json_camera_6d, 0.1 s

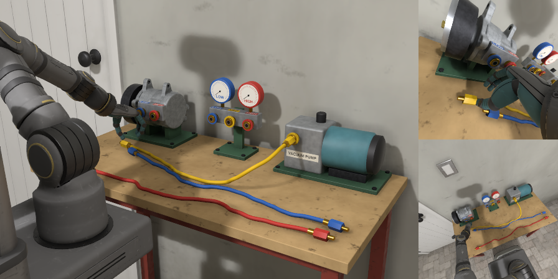R -225 -15 1409, 5 82 57, 92 -26 28, 30, tips 12 18 105, 18 61 105, 3 60 106. Base. Camera 513, -2 -94 -35
{"arm": {"position": [-0.225, -0.015, 1.409], "rotation": [-0.380, -0.509, 0.772, 0.923, -0.258, 0.285], "gripper": 0.030, "thumb": [0.012, 0.018, 0.105], "index": [0.018, 0.061, 0.105], "middle": [0.003, 0.060, 0.106]}, "base": [0.000, 0.000, 0.000]}

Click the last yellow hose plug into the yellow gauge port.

{"arm": {"position": [-0.225, -0.014, 1.410], "rotation": [-0.404, -0.504, 0.763, 0.913, -0.267, 0.307], "gripper": 0.030, "thumb": [0.012, 0.018, 0.105], "index": [0.018, 0.062, 0.106], "middle": [0.003, 0.060, 0.106]}, "base": [0.000, 0.000, 0.000]}
